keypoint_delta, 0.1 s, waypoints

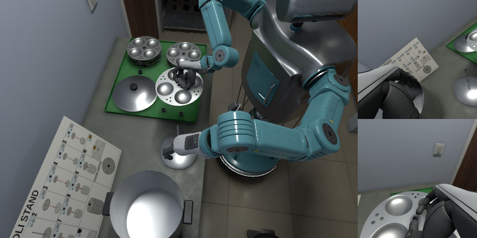R -16 738 595, -42 84 -34, -63 0 78, 8, tips 18 31 107, 18 61 108, 6 45 63. L 21 621 260, 12 99 8, 99 -11 -11, 96, tips 15 12 123, 21 -106 124, 4 -106 125. Base. Camera 989, -2 86 52, 100 2 0

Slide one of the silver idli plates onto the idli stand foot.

R493500469506499495513499480t500505497i501494497m500499501 L501500501501500499500500497 B500500500
